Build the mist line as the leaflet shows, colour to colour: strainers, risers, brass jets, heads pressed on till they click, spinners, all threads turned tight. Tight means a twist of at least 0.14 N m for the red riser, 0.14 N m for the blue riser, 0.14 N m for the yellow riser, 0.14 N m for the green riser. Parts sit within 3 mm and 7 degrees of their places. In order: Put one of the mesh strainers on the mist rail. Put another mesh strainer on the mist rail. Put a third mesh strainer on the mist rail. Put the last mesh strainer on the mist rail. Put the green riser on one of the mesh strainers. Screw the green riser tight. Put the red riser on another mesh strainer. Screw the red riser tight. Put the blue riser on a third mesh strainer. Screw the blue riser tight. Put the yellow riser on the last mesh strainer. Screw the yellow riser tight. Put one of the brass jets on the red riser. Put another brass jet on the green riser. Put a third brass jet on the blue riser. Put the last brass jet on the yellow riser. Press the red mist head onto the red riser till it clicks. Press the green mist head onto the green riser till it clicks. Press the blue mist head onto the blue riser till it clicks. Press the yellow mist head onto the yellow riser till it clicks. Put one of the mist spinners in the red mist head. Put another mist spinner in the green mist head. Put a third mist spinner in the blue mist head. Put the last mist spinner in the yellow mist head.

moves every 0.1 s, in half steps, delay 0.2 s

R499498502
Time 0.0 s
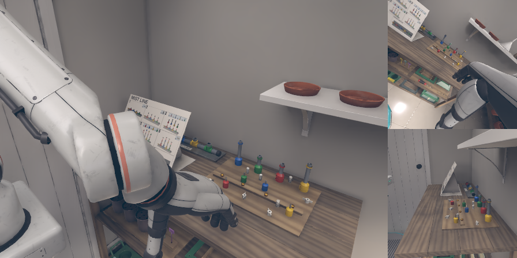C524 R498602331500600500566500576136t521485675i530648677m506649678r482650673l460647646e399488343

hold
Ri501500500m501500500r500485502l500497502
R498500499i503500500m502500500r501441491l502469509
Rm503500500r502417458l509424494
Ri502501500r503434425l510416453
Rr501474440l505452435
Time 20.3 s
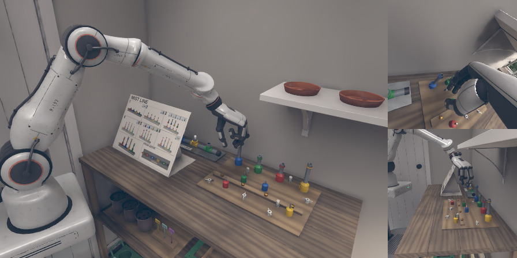C524 R545625473502600499599498512024t521544677i533589678m509590678r486557594l469555584e430521414

R560506409500486500500
R560506411500484500500
R558510410500484500500
R558510410500486498500
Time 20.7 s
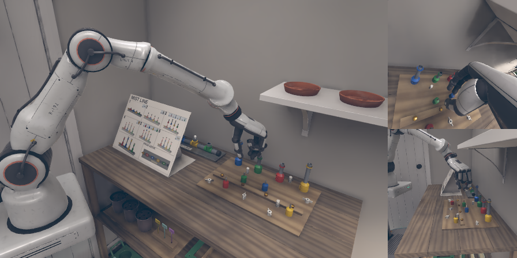C524 R560627451500600500597500524024t521544677i533589678m509590678r486557594l469555584e439524405

R558514410500486498500
R558518412500486500500
R557526414500486500500
R551534423500488500500
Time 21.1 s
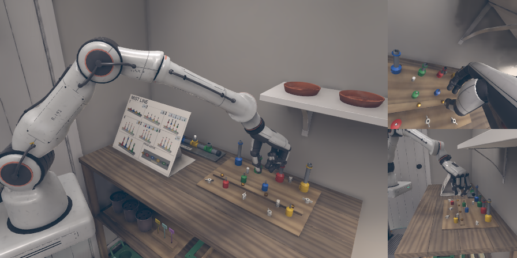C524 R571630434500600500594500534024t521544677i533589678m509590678r486557594l469555584e446529399

R531542449500492498500
R514544474500496498500
R501526494
R500504500
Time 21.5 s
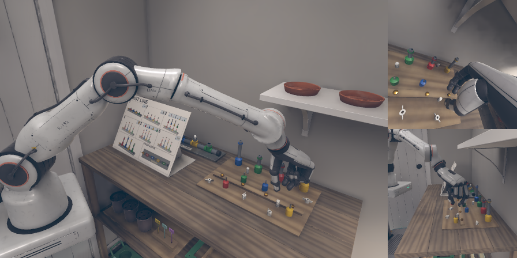C524 R582639417499600500591501543024t521544677i533589678m509590678r486557594l469555584e458540392

hold
hold
hold
hold
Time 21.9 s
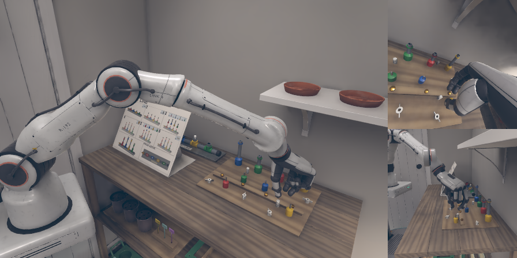C524 R583641417499600500591501542024t521544677i533589678m509590678r486557594l469555584e458540392

hold
hold
hold
R496498501
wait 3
R494516507
R491536512
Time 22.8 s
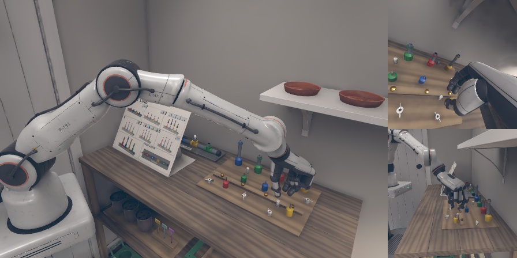C524 R582641417500600500591501542024t521544677i533589678m509590678r486557594l469555584e458540392

R491546514
R491542512
R494532507
R496524501
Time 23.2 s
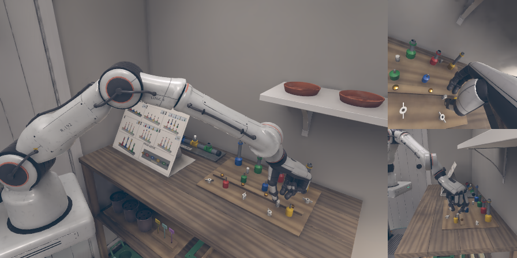C524 R581649419499600500590501543024t521544677i533589678m509590678r486557594l469555584e459542394

R498512500
hold
hold
hold
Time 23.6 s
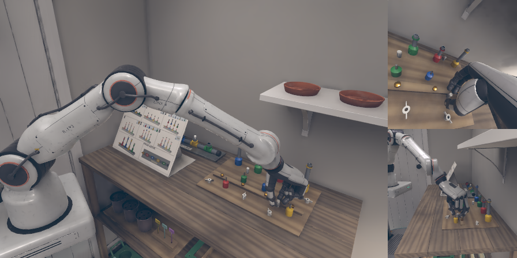C524 R581654420499600500591501542024t521544677i533589678m509590678r486557594l469555584e460543394

Rt500503500i500498500m500497500
Rt500505500i500496500m500495500
Ri500496500m500495500
Rt500504500i500496500m500495500
Rt500504500i500496500m500495500
